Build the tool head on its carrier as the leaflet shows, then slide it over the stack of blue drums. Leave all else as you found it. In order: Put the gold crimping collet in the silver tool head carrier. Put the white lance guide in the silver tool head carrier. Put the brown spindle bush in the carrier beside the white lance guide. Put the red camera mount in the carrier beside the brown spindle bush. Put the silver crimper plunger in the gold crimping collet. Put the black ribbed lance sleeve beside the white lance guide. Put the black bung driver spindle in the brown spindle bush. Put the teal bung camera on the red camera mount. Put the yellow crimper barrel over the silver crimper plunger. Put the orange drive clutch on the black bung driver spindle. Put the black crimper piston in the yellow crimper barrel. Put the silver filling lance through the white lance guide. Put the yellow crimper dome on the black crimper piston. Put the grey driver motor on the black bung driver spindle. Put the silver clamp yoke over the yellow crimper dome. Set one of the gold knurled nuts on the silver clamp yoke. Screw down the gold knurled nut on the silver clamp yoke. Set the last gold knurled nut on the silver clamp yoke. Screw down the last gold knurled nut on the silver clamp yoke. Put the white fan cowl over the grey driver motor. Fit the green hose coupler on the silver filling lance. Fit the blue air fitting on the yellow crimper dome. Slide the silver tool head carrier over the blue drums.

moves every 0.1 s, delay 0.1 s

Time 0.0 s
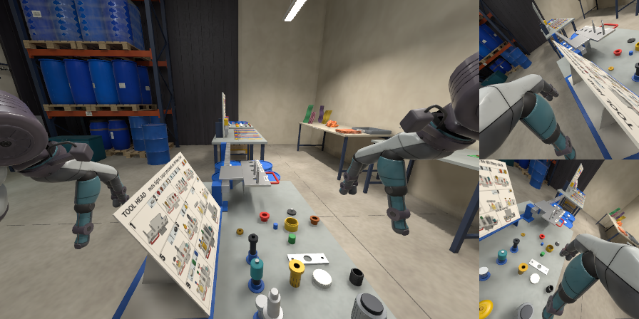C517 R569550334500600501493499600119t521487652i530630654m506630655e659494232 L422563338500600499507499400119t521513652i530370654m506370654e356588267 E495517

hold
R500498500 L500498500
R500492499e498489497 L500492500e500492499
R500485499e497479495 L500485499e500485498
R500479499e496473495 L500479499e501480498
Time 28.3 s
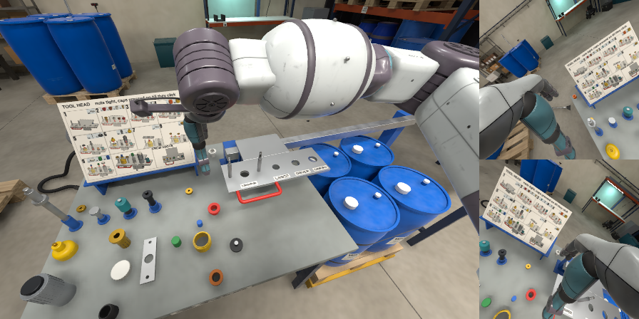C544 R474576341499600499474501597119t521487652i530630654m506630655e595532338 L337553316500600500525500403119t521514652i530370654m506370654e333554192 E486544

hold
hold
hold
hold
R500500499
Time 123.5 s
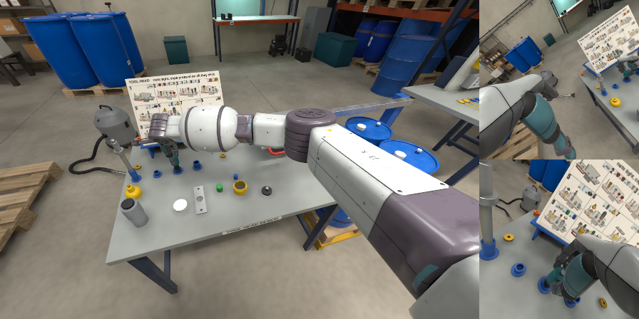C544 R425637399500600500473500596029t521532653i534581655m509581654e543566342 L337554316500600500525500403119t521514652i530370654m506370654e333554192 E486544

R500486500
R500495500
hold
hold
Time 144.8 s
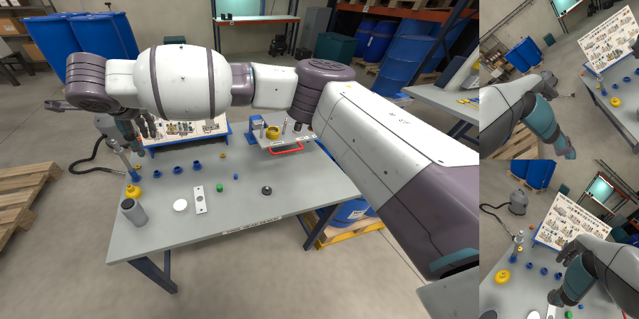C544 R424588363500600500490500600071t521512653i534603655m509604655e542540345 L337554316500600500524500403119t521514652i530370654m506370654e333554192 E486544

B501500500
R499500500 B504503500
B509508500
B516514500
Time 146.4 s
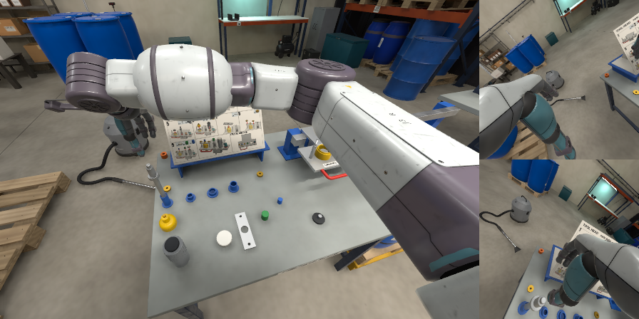C544 R424588363500600500490500600071t521512653i534603655m509604655e544540343 L337554316500600500525499403119t521514652i530370654m506370654e336554190 E486544

B524521500
B518516500
B511510500
B505504500
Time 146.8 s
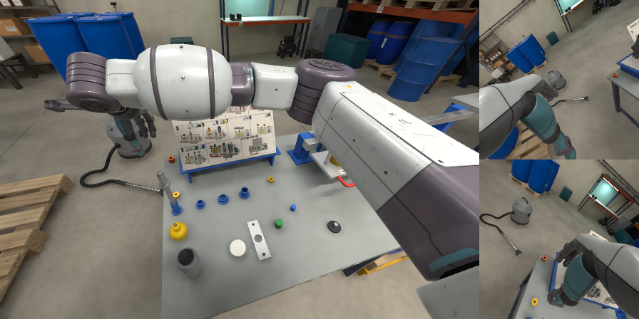C544 R424588363501600500490500600071t521512653i534603655m509604655e543540344 L337554316500600499524499403119t521514652i530370654m506370654e334554191 E486544

hold
hold
hold
hold
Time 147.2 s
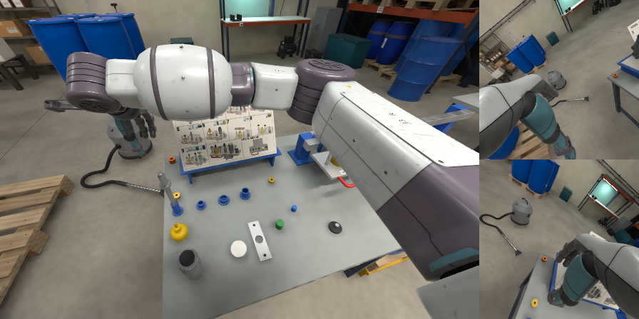C544 R424587363500600500490500600071t521512653i534603655m509604655e541541345 L337553316500600500524500403119t521514652i530370654m506370654e333554192 E486544

hold
R497505505t500504500i500497500m500497500
R494510510t500506500i500495500m500495500
R490520517500500499500i500495500m500495500
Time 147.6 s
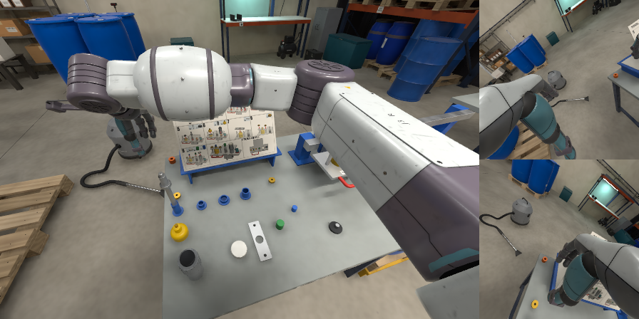C544 R422590365500600500490500600065t521516653i534601655m509601655e540542345 L337554316500600500525500403119t521514652i530370654m506370654e333554192 E486544

R487529522t500502500i500499500m500499500
R484536526500500499500t500509499i500496500m500496499e485515497
R484539529t500501500i500498500m500498500e483516496
R486539531501500499500t500505500i500496500m500496500e484518495
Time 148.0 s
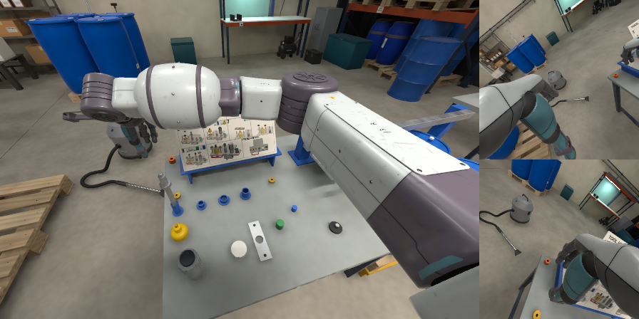C544 R417602375503600499490501600055t521522653i534597655m509597654e536546344 L337554316500600500525500403119t521514652i530370654m506370654e333554192 E486544

R489540531t500497500i500501500m501500500e485518495
R492539533i500501500e486516496
R495539535501500500500i500501500m500501500
R498537536501500499500
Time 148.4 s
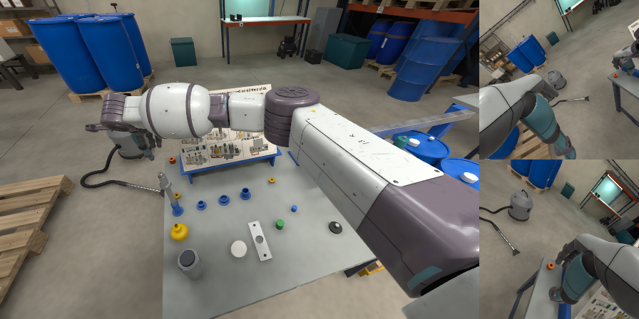C544 R413620390505600499490501600057t521520653i534597655m509597654e527555341 L337553316500600500525500403119t521514652i530370654m506370654e333554192 E486544

R500536537
R502536537502500500500
R502536536502500500500e485515492
R502532531
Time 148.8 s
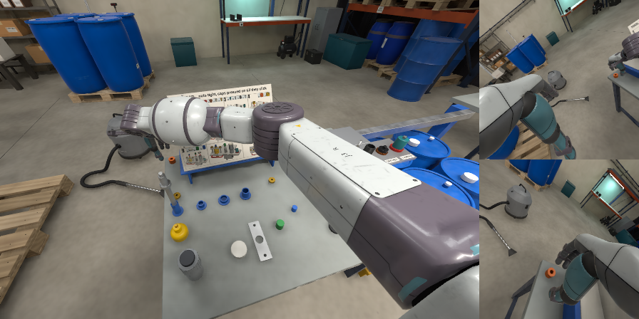C544 R413634404506600499490501600057t521519653i534597655m509597654e522561339 L337553316500600500525500403119t521514652i530370654m506370654e333554192 E486544

R501525524501500500500
R502519515
R501511507502500500500
hold
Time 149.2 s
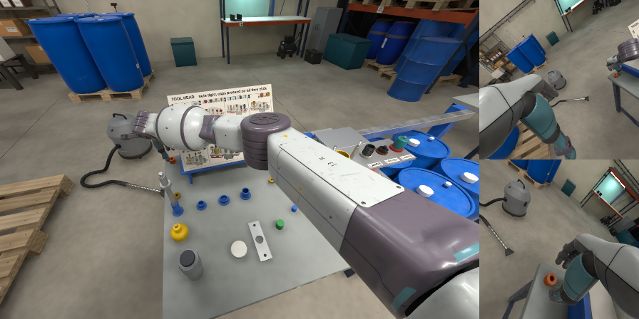C544 R414644413507600500490501600057t521519653i534597655m509597654e515567335 L337554316500600500525500403119t521514652i530370654m506370654e333554192 E486544

R500501500
hold
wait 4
R500500499
hold
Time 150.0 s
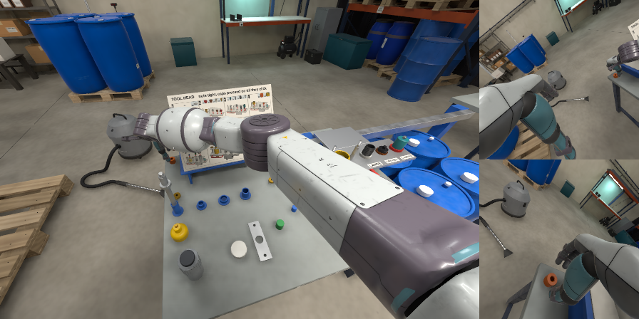C544 R414645413507600501491500600057t521519653i534597655m509597654e515567336 L337554316500600500525500403119t521514652i530370654m506370654e333554192 E486544

hold
hold
R500511500t500504500i500496500m500497500
R500522500t500505500i500495500m500495500
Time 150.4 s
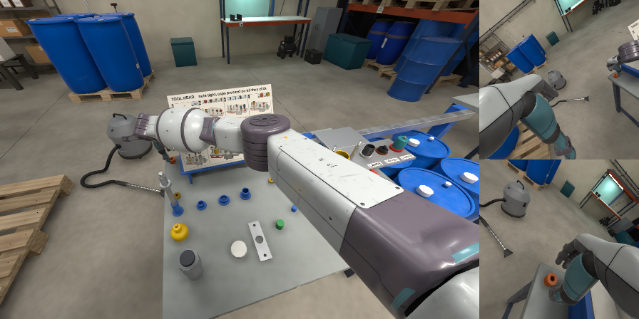C544 R414645413507600501491500600057t521519653i534597655m509597654e515567336 L337554316500600500525500403119t521514652i530370654m506370654e333554192 E486544

R500525500t500505500i500495500m500495500
R499519501t500504500i500495500m500495500e495507496
R500511500t500503500i500495500m500495500
R500503500t500503500i500495500m500495500
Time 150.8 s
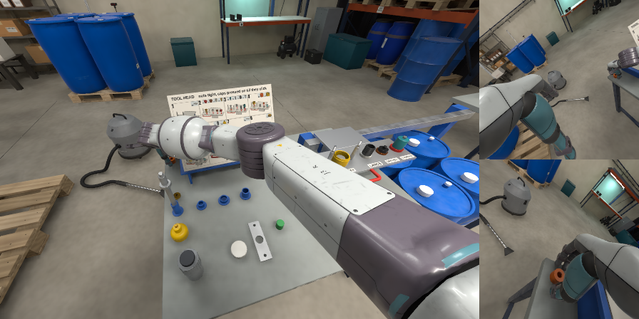C544 R414654413507600500490500600045t522525653i534590655m509590654e513571333 L337554316500600500525500403119t521514652i530370654m506370654e333554192 E486544

Rt500503500i500495500m500495500
Rt500504500i500495500m500495500
Rt500504500i500495500m500495500
Rt500504500i500495500m500495500
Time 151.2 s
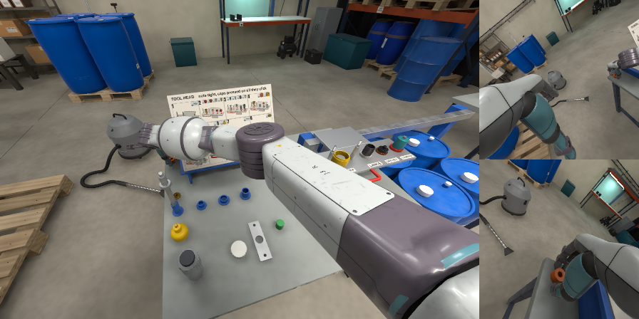C544 R414654413507600501490500600034t522529653i534583655m509584654e513572333 L337553316500600500525500403119t521514652i530370654m506370654e333554192 E486544

Rt500504500i500495500m500495500
Rt500504500i500494500m500495500
Rt499500500i500494500m500495500
Rt500502499i500499499m500499499
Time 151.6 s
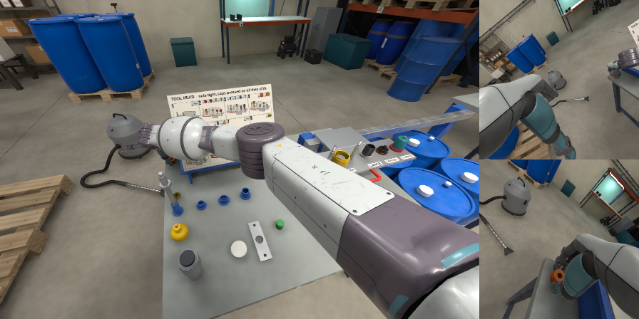C544 R414654413507600501490500600026t522532653i534578655m509578655e513572333 L337553316500600500525500403119t521514652i530370654m506370654e333554192 E486544

Rt501509498i499498498m500498498
Rt502515497i499496498m500496498
Rt501515497i499494499m500495498
Ri499493498m500494498
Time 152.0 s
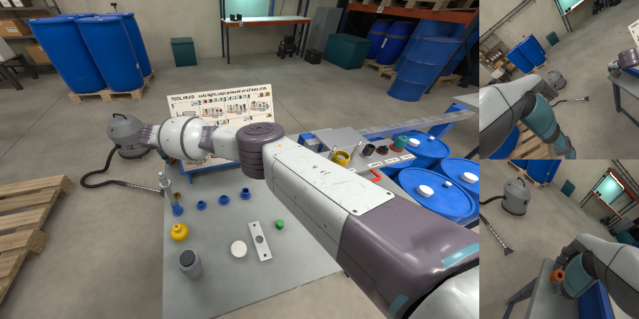C544 R414654413507600501490500600024t522534653i534578654m509578654e513572333 L337554316500600500525500403119t521514652i530370654m506370654e333554192 E486544

R500493500i499492498m500493498
R500486500
R500479500t502513497
R500479499
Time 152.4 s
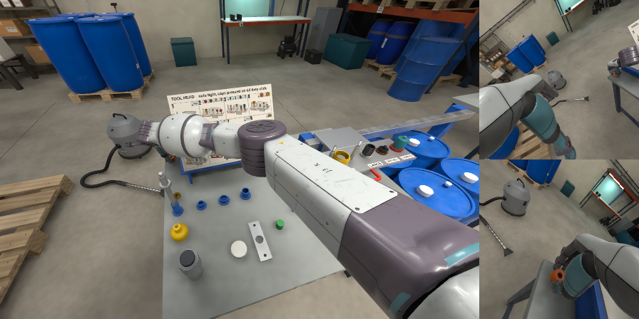C544 R414650413507600501491500600023t521534653i534577655m509578655e514570334 L337554316500600500525500403119t521514652i530370654m506370654e333554192 E486544

R500485500
hold
hold
hold
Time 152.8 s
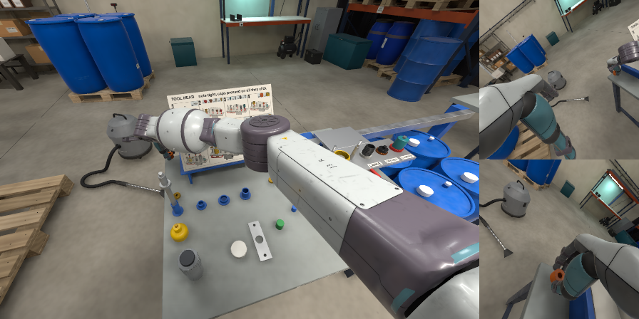C544 R414645413507600501490500600023t521534653i534577655m509578655e515568335 L337553316500600500525500403119t521514652i530370654m506370654e333554192 E486544

R501490494
R502478486e514486508
R504466479e520480511
R505459473e522478511
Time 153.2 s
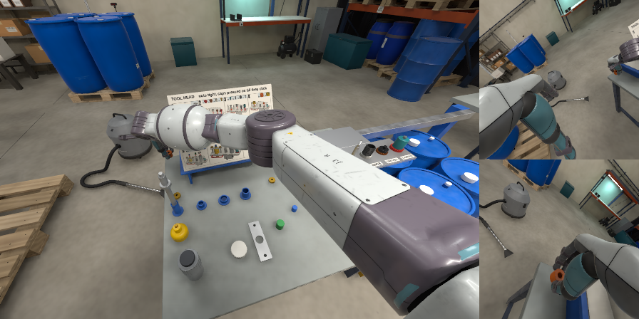C544 R415639409507600501491499600023t521534653i534577655m509578655e518565337 L337554316500600500524500403119t521514652i530370654m506370654e333554192 E486544

R507457467e523479511
R508459462e523480509
R510464458498499499500e522482508
R511466456e520484506
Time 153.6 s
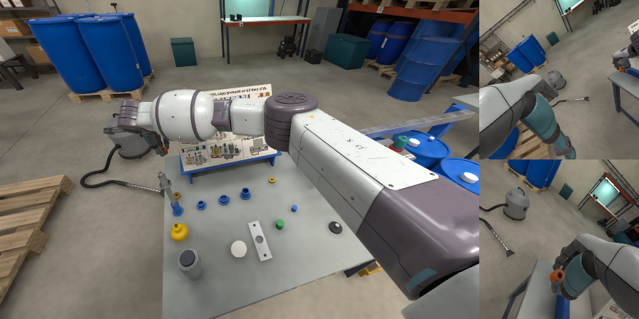C544 R418620393506600502490499599023t521534653i534577655m509578655e531554342 L337553316500600500525500403119t521514652i530370654m506370654e333554192 E486544

R513471454e520486505
R516470455499499499500e520485505
R524473458e525487505
R533475464e531489504
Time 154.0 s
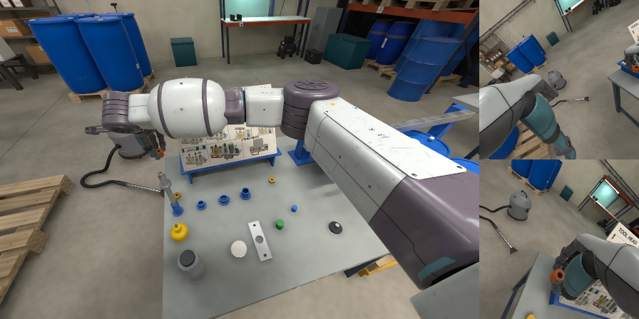C544 R426607374506600502489499599023t521534653i534577655m509578655e541549345 L337554316500600500524500403119t521514652i530370654m506370654e333554192 E486544

R542478475498499499500e540488504
R550484485e548490502
R555490495498499499500t503513497m499493497e554494500
R556492502499499499500e556495497
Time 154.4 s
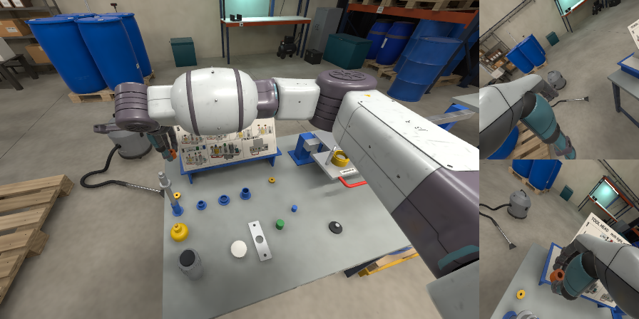C544 R442601366506600502488499599023t522534653i534577655m509578655e555546346 L337554316500600500524500403119t521514652i530370654m506370654e333554192 E486544

R556496505499499499500e556497494
R555495507499498499500e557496490
R556495507e559496487
R557495507499499500500e557496484
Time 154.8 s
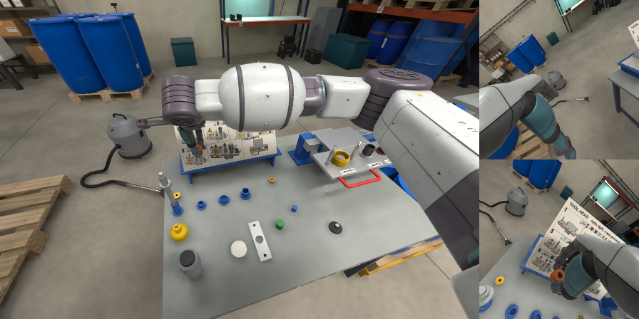C544 R466599369507600502485499599023t523534653i534577655m509577654e580544343 L337554317500600500524500403119t521514652i530370654m506370654e333554192 E486544

R556496506e556497482
R556496507499499500500e556496478
R555496507e552496476
R555495507500499499500e552496473
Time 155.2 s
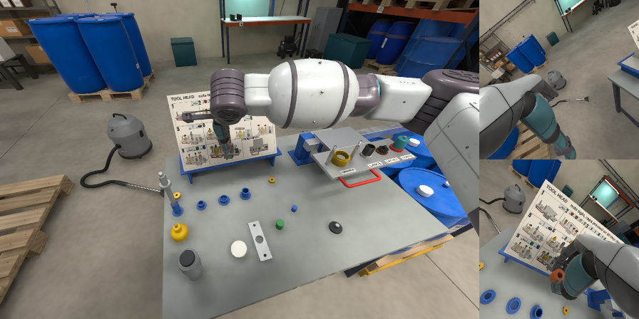C544 R493596372506600501484500599023t523534653i534577655m509577654e610542332 L337553316500600500525500403119t521514652i530370654m506370654e333554192 E486544

R555496506500499499500e551497470
R555494507500499500500e549496467
R555496506499499500500e547497465
R556496507499499500500e546497462
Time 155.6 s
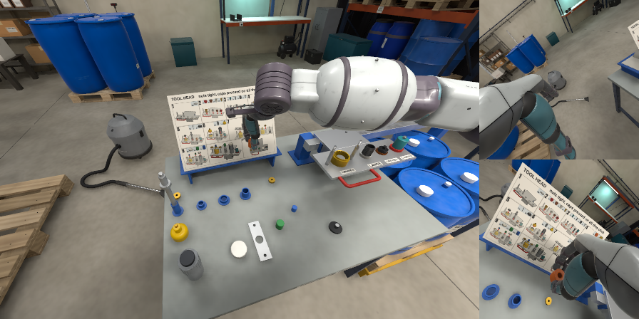C544 R514594374507600502482500598023t523534653i534577655m509577654e626541322 L337554316500600500524500403119t521514652i530370654m506370654e333554192 E486544

R555495507e541497462
R555495507500499500500e539497460
R555495507e535498460
R555494507500499500500e534497458
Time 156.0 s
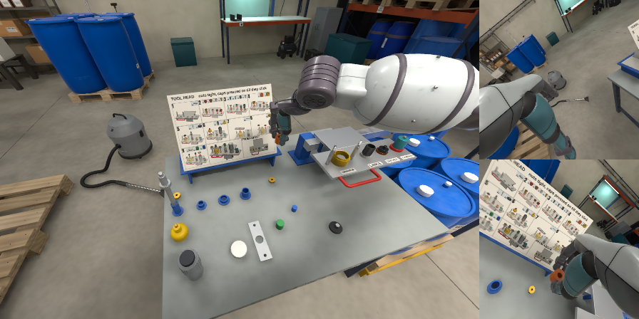C544 R538592377507600501480500598023t523534653i534577655m509577654e644540305 L337553316500600500524500403119t521514652i530370654m506370654e333554192 E486544

R555495507500499500500e531497458
R556496507500499500500
R556496507500499500500
R555496507500499500500 L500500500
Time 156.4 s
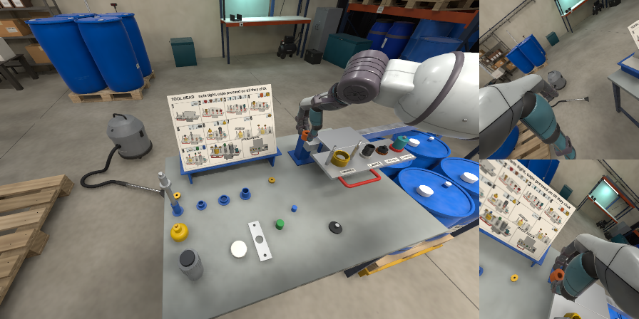C544 R562591380507600502479500598023t523534653i534577655m509577654e657539288 L337554316500600500524500403119t521514652i530370654m506370654e333554192 E486544

R554495507500499500500
R555495507t501514497m500495498
R556495507500499500500
R555495507
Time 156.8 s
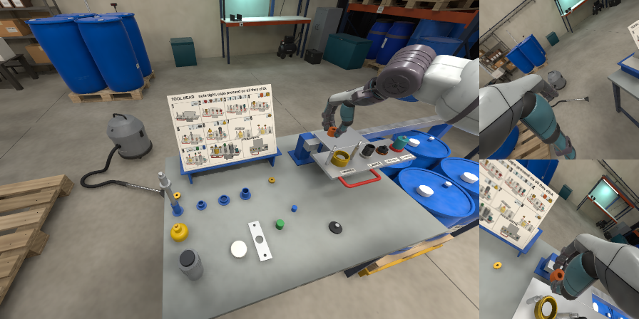C544 R586588382507600502477500597023t523534653i534577655m509577654e665539272 L337554316500600500524500403119t521514652i530370654m506370654e333554192 E486544

R555496507500499500500
R555496507
R555499506500499500500
R555504506
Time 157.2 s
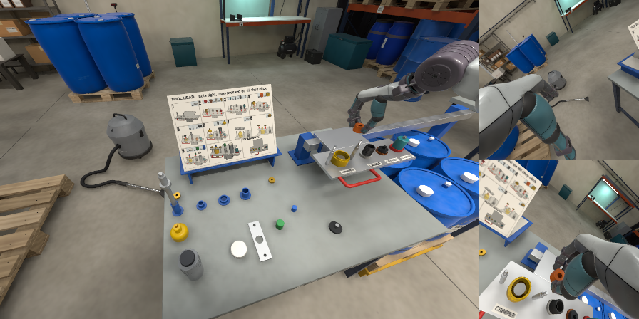C544 R613587386507600501475500597023t522534653i534577655m509577654e670537258 L337554316500600500524500403119t521514652i530370654m506370654e333554192 E486544

R554511504501499500500e505502482
R552516503e505503484
R548522501e504501487
R541524500e503499490
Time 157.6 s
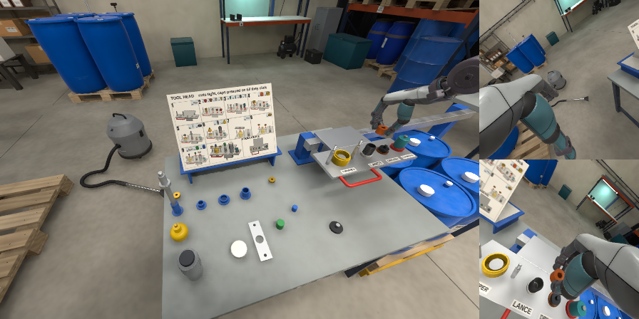C544 R633591386506600502474500597023t522534653i534577655m509577654e671537253 L338553316500600500524500403119t521514652i530370654m506370654e333554192 E486544

R530522499500500499500e502501495
R520515499
R509507500
R503502500
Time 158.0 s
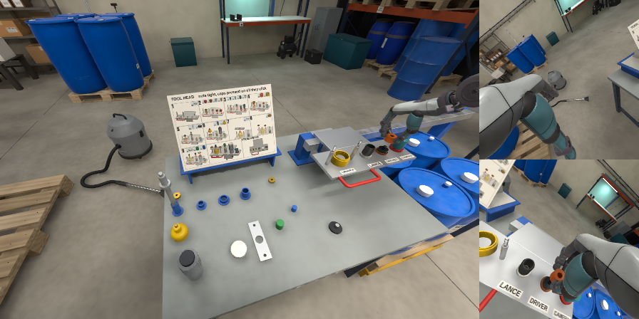C544 R645600386507600502474500596023t522534653i534577655m509577654e672538250 L337553316500600500525500403119t521514652i530370654m506370654e333554192 E486544

hold
hold
hold
R501509501498499502500
R501518503496499503500
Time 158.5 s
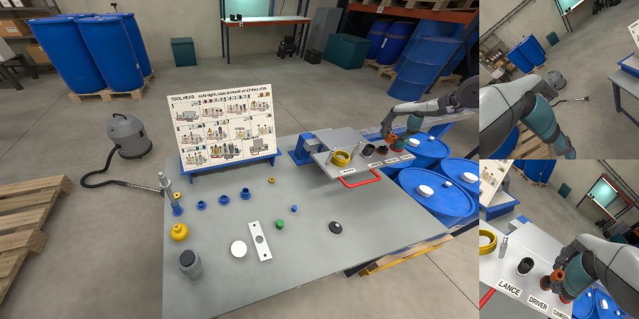C544 R645601387506600501473501596023t522534653i534577655m509577654e672538250 L337553316500600500525500403119t521514652i530370654m506370654e333554192 E486544

R501520503497500502500
R501516501
R501512499
R500510499
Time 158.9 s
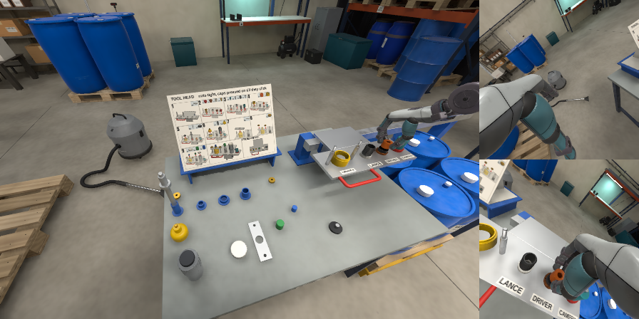C544 R645609387504600498473503596023t522534653i534577655m509577654e671538252 L337554316500600500525500403119t521514652i530370654m506370654e333554192 E486544

R499506500
hold
hold
R500501500t500510498i499494499m500496499
R500500500t500503500i499498500m500499500
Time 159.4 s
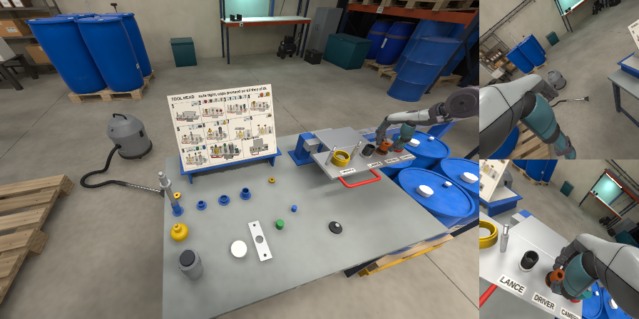C544 R645610387504600499473503596023t522534653i534577655m509577654e671538253 L337554316500600500525500403119t521514652i530370654m506370654e333554192 E486544

Rt500499500i500501500m500501500
hold
R500500500i500501500m500501500
R500499500t501500500i500501500m500501500
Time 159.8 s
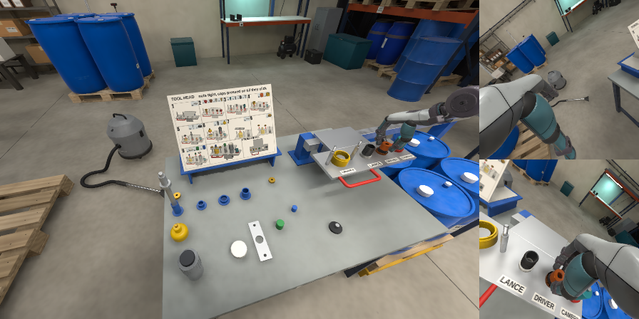C544 R645610387504600498473503596026t522532653i534578655m509578654e671538253 L337554316500600500525500403119t521514652i530370654m506370654e333554192 E486544

R500493500t500497500i500503500m500503500
R500485500t500493500i500510500m500509500
R500473500t500491500i500512500m500512500
R500464500t500492500i499511500m500511501
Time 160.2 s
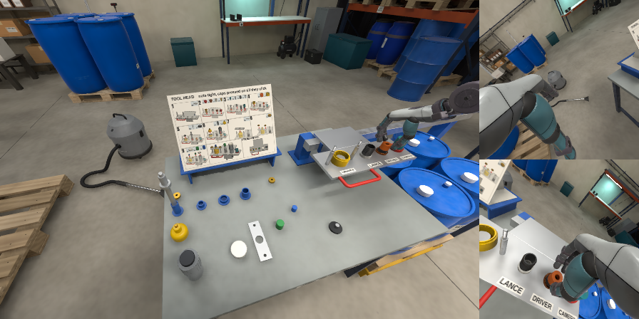C544 R645605387504600498473503596037t522527653i534585655m509585654e671538252 L337553316500600500525500403119t521514652i530370654m506370654e333554192 E486544

R500462500t500496500
R500469500t499499500m500503500
R500482501
hold
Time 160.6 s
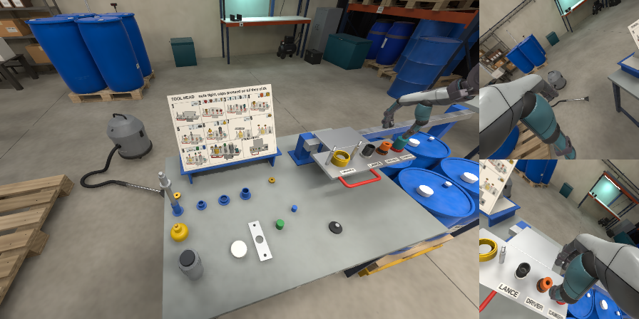C544 R645591387504600499473502596051t522522653i533593655m509593655e672537252 L337554316500600500525500403119t521514652i530370654m506370654e333554192 E486544

hold
hold
hold
Rt500497501i499505501m500495498
Rt500486502i496517502m498479485
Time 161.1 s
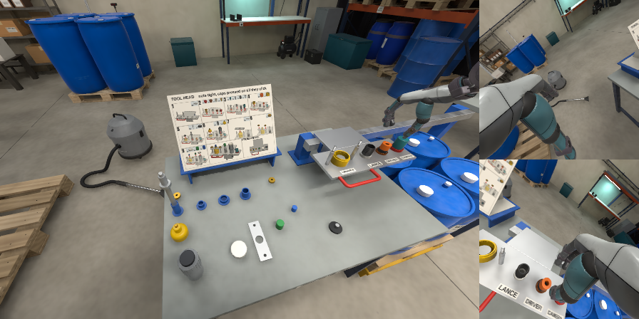C544 R645591387504600498473503596051t521522653i533594655m509593654e672537252 L337553316500600500525500403119t521514652i530370654m506370654e333554192 E486544

Rt500477501i494526501m499464461
Rt501473498i493527497m500470450
Rt501478497i493518496m502485459
Ri494508497m501497483
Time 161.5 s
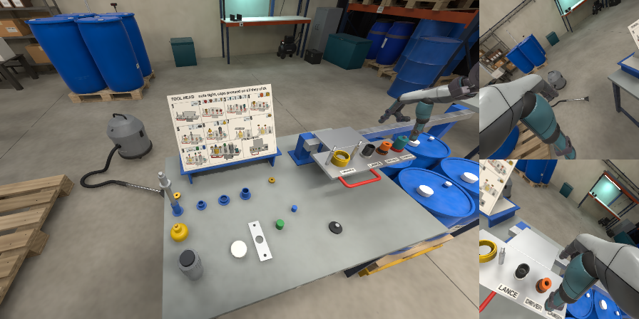C544 R645591387504600498473503596073t522496654i526623655m508556607e672537252 L337553316500600500525500403119t521514652i530370654m506370654e333554192 E486544

Rm500499492
Rm500500496
hold
B499499500
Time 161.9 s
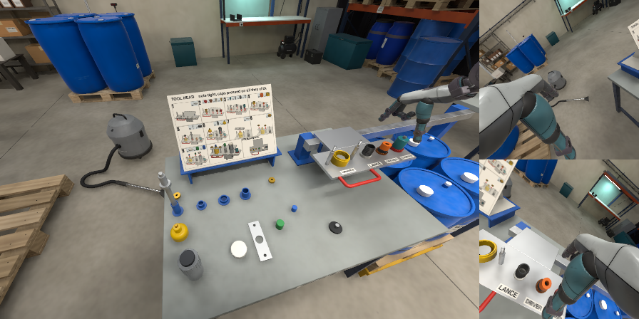C544 R645591387504600498473503596085t522487652i521629653m508554594e672537252 L337554316500600500525500403119t521514652i530370654m506370654e333554192 E486544

B496496500
B491491500
B485484500
R503500498 B479478500
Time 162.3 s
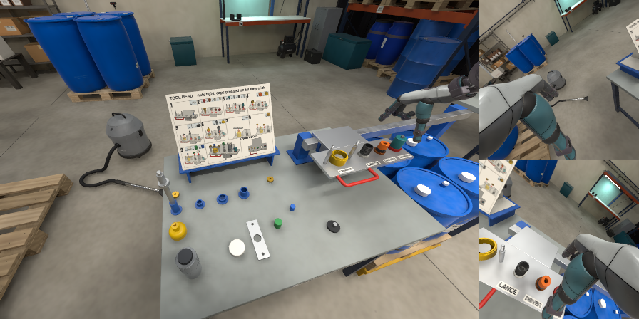C544 R645590387505600498473503596085t522486652i521629653m508555593e672537252 L338554316501600499524499403119t521514652i530370654m506370654e333554192 E486544

B474473500
B471469500
B468466500
B467465500
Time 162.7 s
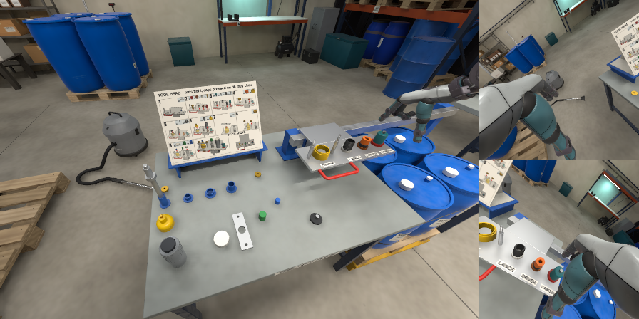C544 R645591387504600498473503596085t522486652i521629653m508555593e669537253 L337553316500600500524500403119t521514652i530370654m506370654e331554193 E486544

B468466499
B469467499
B472470500
B475474500
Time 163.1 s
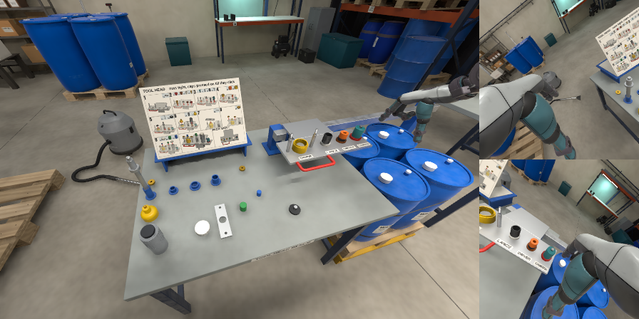C544 R645591387504600498473503596085t522486652i521629653m508555593e669537253 L337553316500600500525500403119t521514652i530370654m506370654e331554193 E486544

B480479500
B486485500
B493492500
hold
